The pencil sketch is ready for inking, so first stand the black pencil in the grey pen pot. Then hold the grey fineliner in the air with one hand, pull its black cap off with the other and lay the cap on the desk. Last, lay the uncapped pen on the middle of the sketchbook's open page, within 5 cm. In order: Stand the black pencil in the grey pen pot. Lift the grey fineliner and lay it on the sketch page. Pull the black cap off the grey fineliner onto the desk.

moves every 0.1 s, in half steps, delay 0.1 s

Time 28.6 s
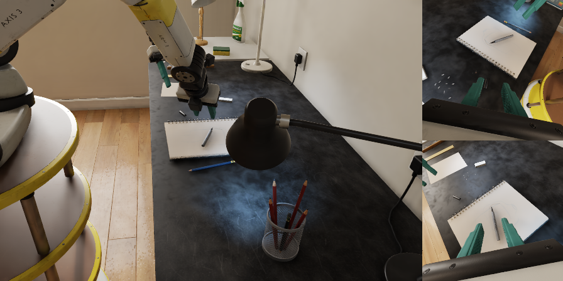C532 R499622483516579559596500474040e452505392 L470626544536577447418500443040e410512527

hold
hold
hold
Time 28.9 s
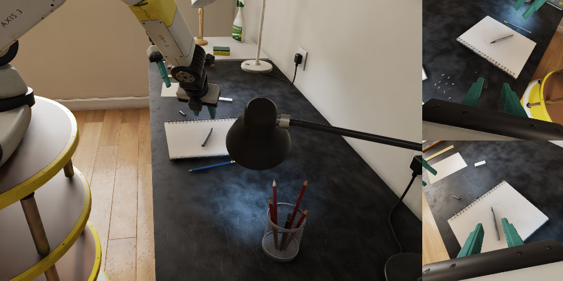C532 R499622483516579559596500474040e452505392 L470626544536577447418500443040e410512527

done
